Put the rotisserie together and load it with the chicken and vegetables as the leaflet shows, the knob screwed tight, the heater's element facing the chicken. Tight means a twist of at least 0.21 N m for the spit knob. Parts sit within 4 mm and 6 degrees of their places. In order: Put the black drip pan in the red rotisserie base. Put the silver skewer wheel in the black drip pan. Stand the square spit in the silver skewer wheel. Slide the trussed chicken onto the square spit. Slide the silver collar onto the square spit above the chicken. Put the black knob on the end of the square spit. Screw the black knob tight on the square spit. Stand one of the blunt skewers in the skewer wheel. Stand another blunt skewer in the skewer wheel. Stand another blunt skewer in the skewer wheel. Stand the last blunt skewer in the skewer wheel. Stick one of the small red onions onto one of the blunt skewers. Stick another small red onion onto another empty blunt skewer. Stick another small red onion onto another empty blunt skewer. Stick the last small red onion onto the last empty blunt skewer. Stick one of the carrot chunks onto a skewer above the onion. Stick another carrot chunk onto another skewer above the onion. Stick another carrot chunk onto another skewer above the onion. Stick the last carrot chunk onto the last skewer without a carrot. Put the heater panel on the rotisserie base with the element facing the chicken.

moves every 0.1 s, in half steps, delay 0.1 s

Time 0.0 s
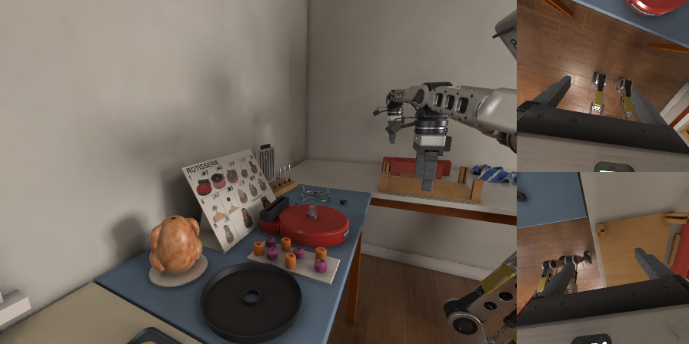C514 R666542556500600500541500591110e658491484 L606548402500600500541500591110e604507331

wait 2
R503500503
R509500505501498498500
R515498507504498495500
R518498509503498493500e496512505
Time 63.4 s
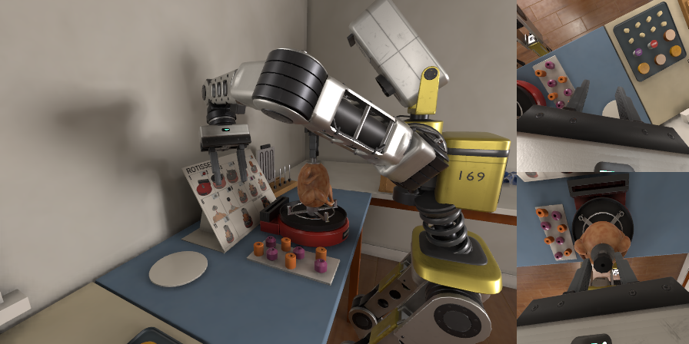C514 R547538455500600500527500596043e586498513 L485538381514591462406500465048e512491339

R500500500501394498500
R500502500501414498500
R500500500500438500500
R500500500500468500500
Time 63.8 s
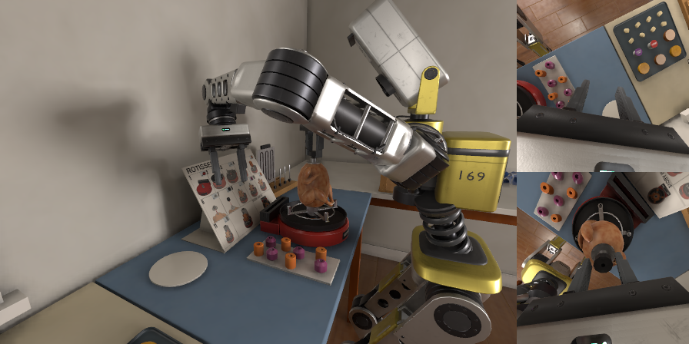C514 R547538455500600501454500589043e584501513 L485538381514591462406500465048e511491339

R500500500500490500500
hold
R500500500500500500460
R500500500500500500460
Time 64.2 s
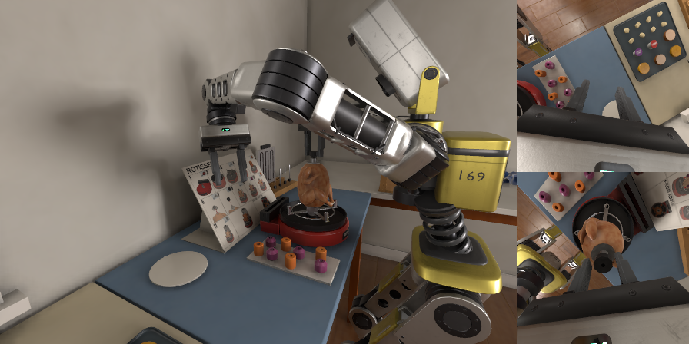C514 R547537455500600500441500581043e584502513 L485538381514591462406500465048e511491339

R500500500500500500469
hold
R500500500500504500500
R500500500500524500500e506488499
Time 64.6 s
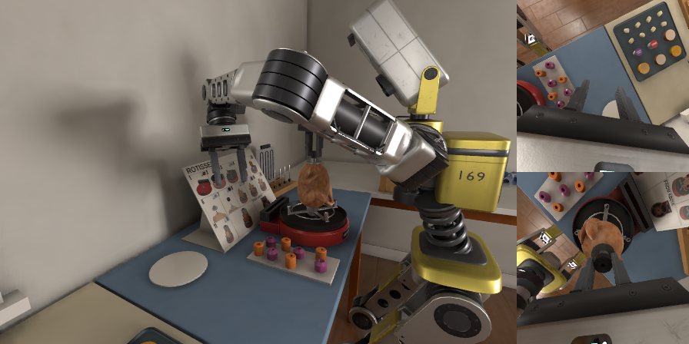C514 R547537455500600500441500581030e584502513 L485538381514591462407500465048e511491339

R500500500500548500500
R500500500500576500500
R500500500500598500500
R500500500500606500500e514472498
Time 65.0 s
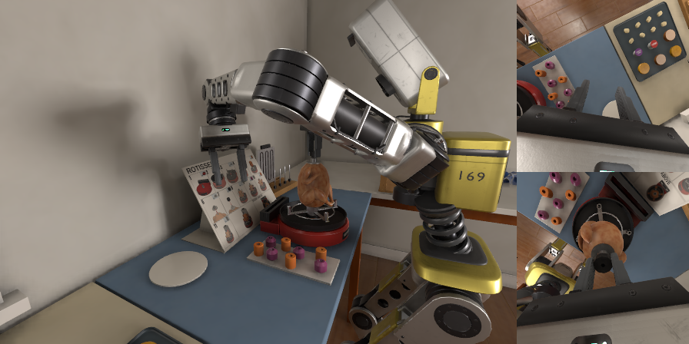C514 R547537455500600500472500596030e585499513 L485538381515591462407500465048e511491339

R500500500500608500500
R502500501500610500500
R502500501500610500500e517470495
R500500500500608500500
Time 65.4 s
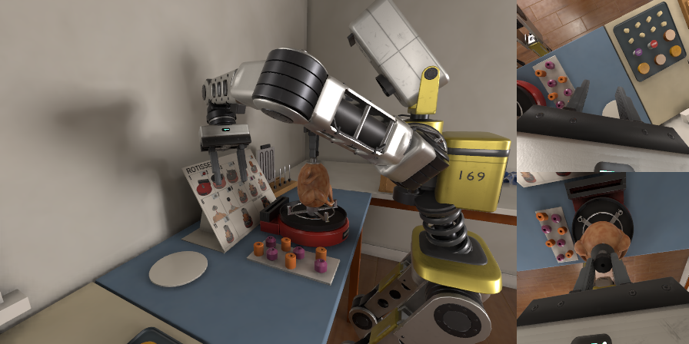C514 R547537455500600500551500586030e588494513 L485538381514591462407500465048e511491339

R500500500500608500500
R500500500500608500500e515470491
R502500501500610500500
R502500501500610500500
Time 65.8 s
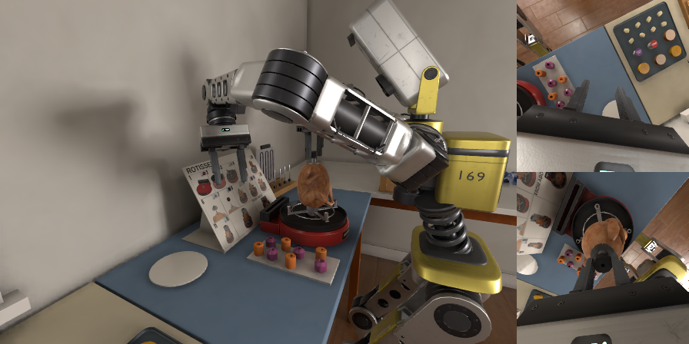C514 R547537455500600500598500521030e591487511 L485538381515591462406500465048e511491339

R500500500500608500500e517468485
R500500500500608500500
R500502500500608500500
R500502500500608500500e516466480
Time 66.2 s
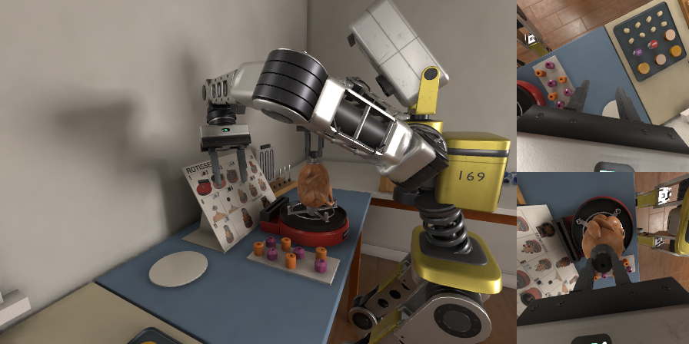C514 R547538455500600500581500442030e595480509 L485538381515591462407500465048e511491339

R500502500500610500500
R500502500500610500500
R500502500500608500500
R500502500500608500500e518466468
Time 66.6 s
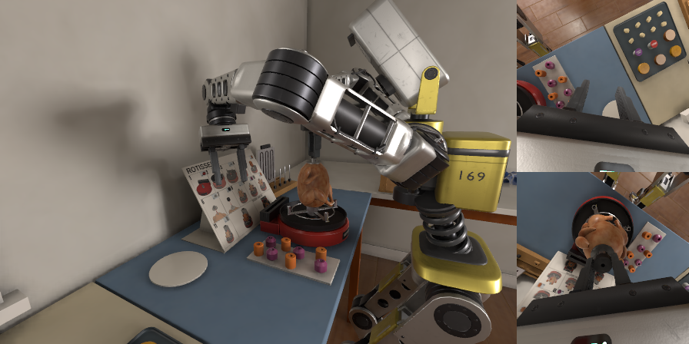C514 R547538455500600500512500401030e599473504 L485538381514591462407500465048e511491339

R500502500501608498500
R500502500501608498500
R500502500500610500500
R502502501502610501500
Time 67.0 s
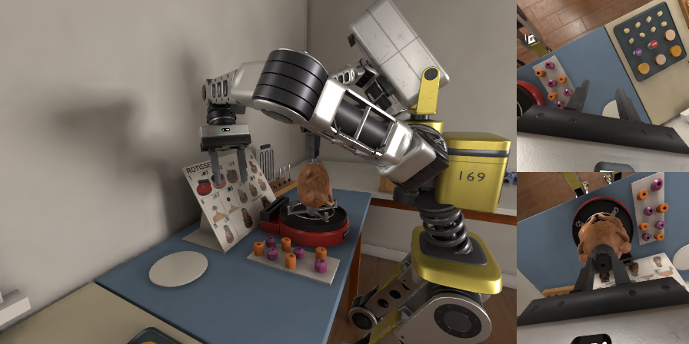C514 R547538455500600500435500424030e602466497 L485538381515591462407500465048e512491339

R502502501502604501500e509480476
R500502500500584500500e500498497
R499500502498562499500
R499500502500534500500
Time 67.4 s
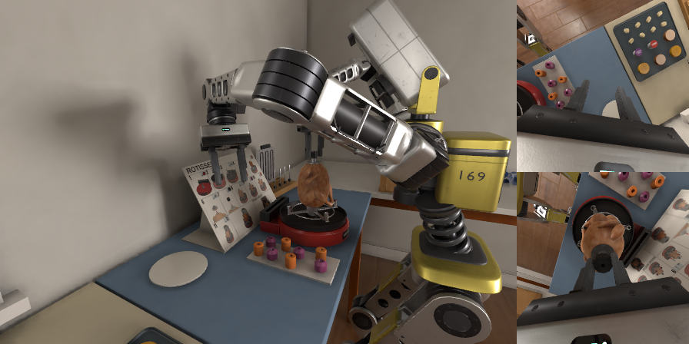C514 R547538455499600500401499489030e605462493 L485538381514591462406500465048e511491339

Re497500500
hold
hold
hold
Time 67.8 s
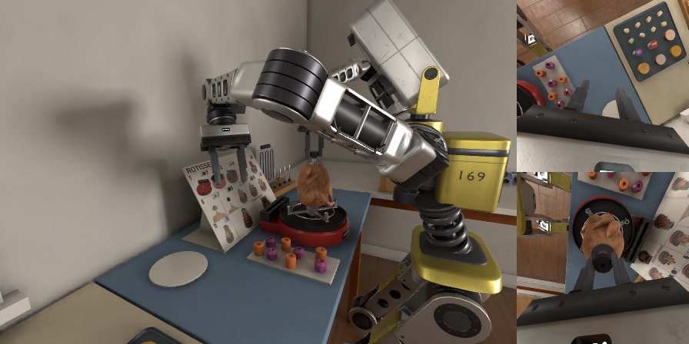C514 R547538455500600500400500504030e605462492 L485538381514591462406500465048e511491339

R500500500500500500515
R500500500500500500513
hold
hold
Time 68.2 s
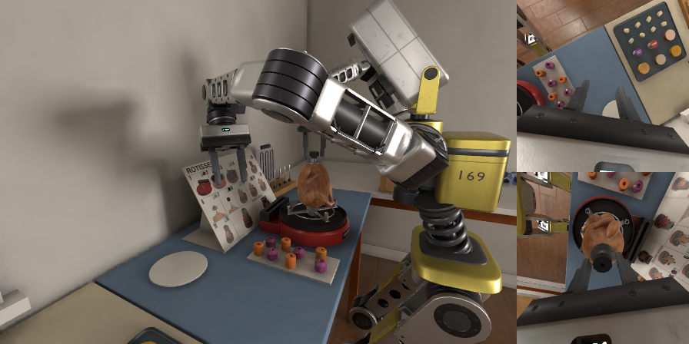C514 R547538455500600500400500504043e605462493 L485538381514591462406500465048e511491339

R500500500500494500500
R500500500500474500500
R500500500500450500500
R500502500500422500500
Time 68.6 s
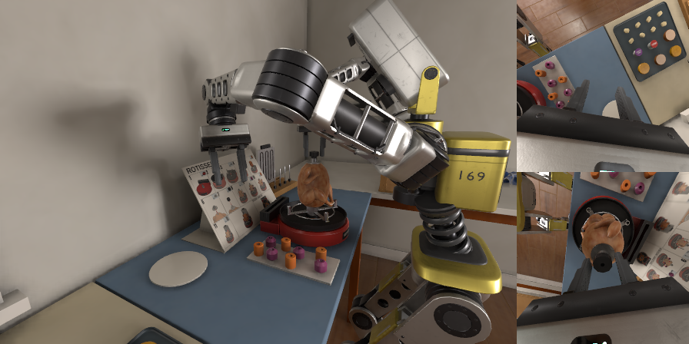C514 R547538455500600500400500495043e604463494 L485538381514591462407500465048e511491339

R501502498501402498500
R500500500500394500500
R500500500498392499500
R500500500498392499500e483530525
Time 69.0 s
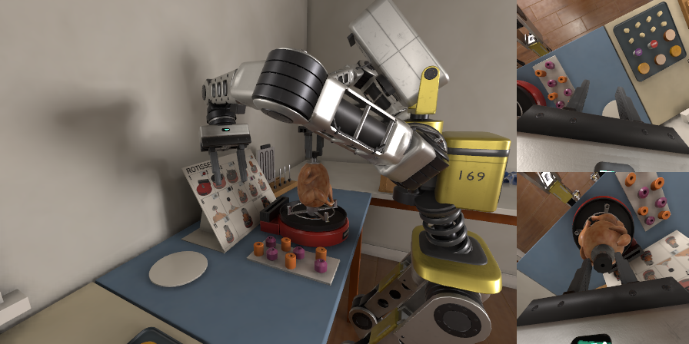C514 R547538455500600500426500433043e601469501 L485538381514591462406500465048e511491339

R498500499500392500500
R500500500500390500500
R500500500500390500500
R500500500500392500500e485530516
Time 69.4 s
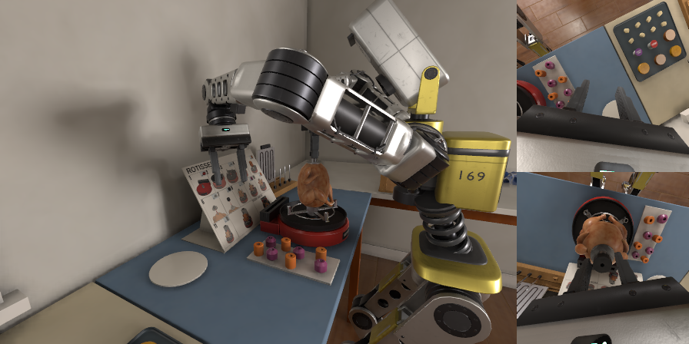C514 R547538455500600500500500400043e597476506 L485538381514591462406500465048e511491339

R500502500500392500500
R500502500500392500500
R500500500500392500500e486528512
R500500500501392498500
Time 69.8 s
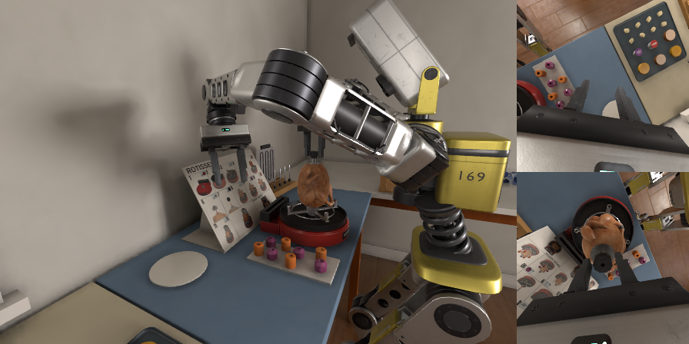C514 R547538455500600500580501440043e592485511 L485538381515591462407500465048e511491339

R500500500501392498500
R500500500498392499500
R500500500498392499500e487526507
R500500500500390500500
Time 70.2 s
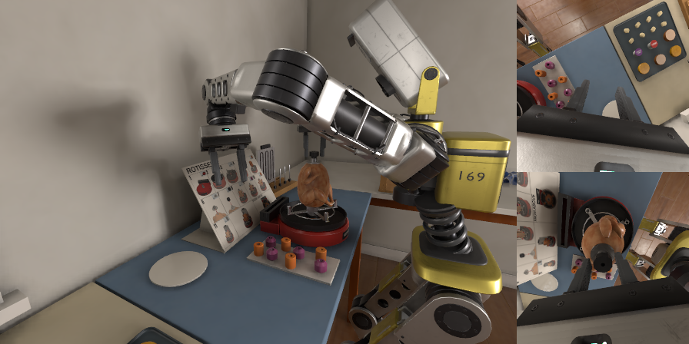C514 R547538455500600500600500508043e590490512 L485538381514591462406500465048e512491339

R500500500500390500500
R500502500500392500500e487526503
R500502500500392500500
R501500498501392498500e490514500
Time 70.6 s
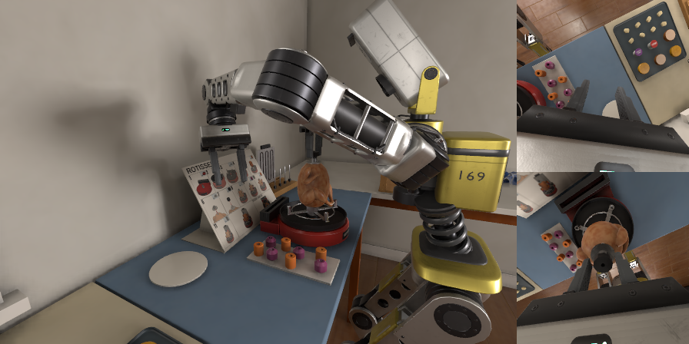C514 R547538455499600500562500579043e587496513 L485538381514591462407500465048e511491339

R498500499501392498500e497500497
R500500500500392500500
R500500500500396500500e492518501
R500500500500416500500
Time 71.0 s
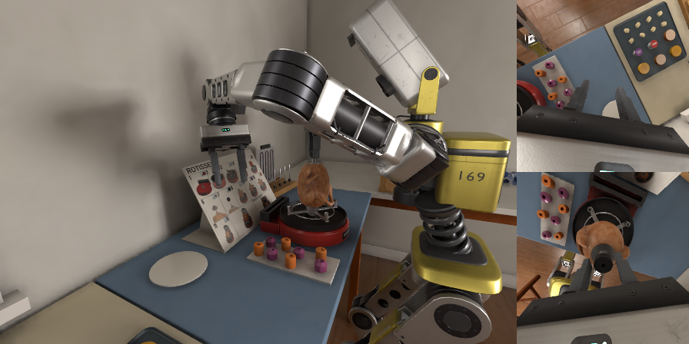C514 R547538455500600500484500599043e585499514 L485538381515591462407500465048e512491339

R500500500500440500500
R500500500500470500500
R500500500
hold
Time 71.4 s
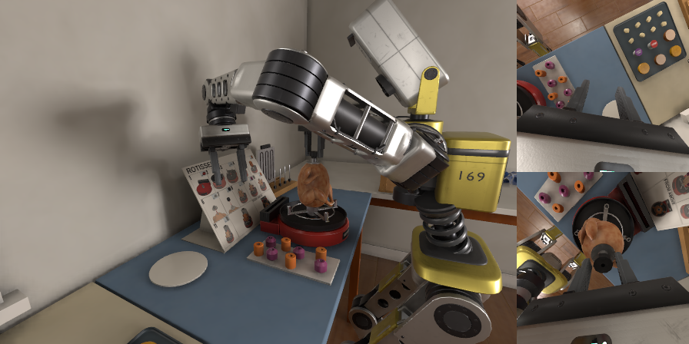C514 R547538455500600500441500581043e584502514 L485538381514591462406500465048e512491339

R500500500500500500460
R500500500500500500460
R500500500500500500460
hold
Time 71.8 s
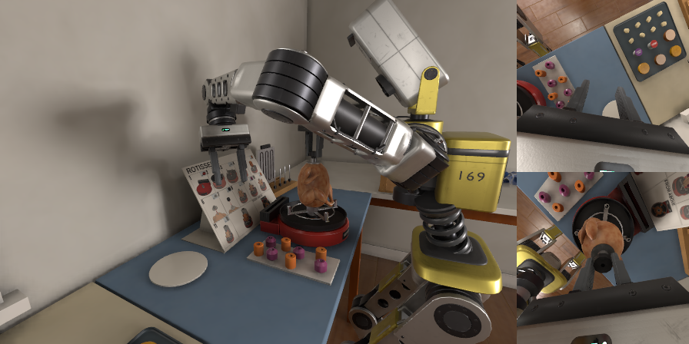C514 R547538455500600500441500581031e584502514 L485538381514591462406500465048e511491339

R500500500500506500500
R500500500500526500500
R500500500500550500500
R500500500500578500500e510476498
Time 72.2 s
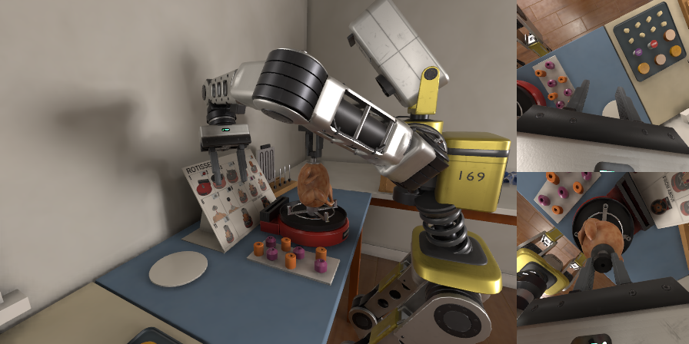C514 R547538455500600500448500586030e584502514 L485538381514591462406500465048e511491339

R500500500500598500500
R500500500500606500500
R500500500500608500500
R500500500500610500500e514470496
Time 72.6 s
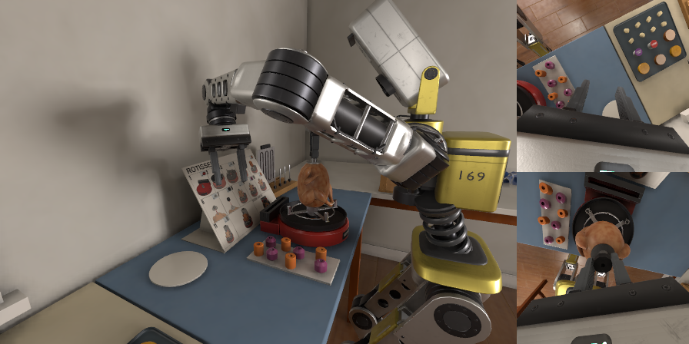C514 R547538455500600500514500599030e586497513 L485538381514591462406500465048e511491339

R500500500500610500500
R502500501500608500500
R502500501500608500500e516470493
R500500500500610500500
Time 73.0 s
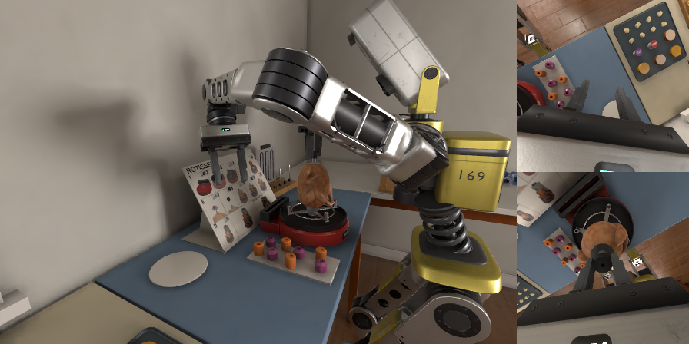C514 R547538455500600500582500557030e589491512 L485538381514591462407500465048e511491339

R500500500500610500500
R500500500500608500500e516468487
R500500500500608500500
R500500500500608500500
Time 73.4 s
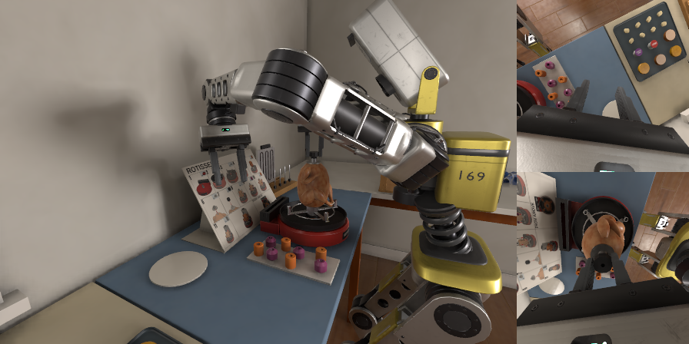C514 R547538455500600500597500478030e593484510 L485538381515591462407500465048e511491339

R500500500500610500500e517468483
R500500500500610500500
R500502500500608500500
R500502500500608500500e516466477
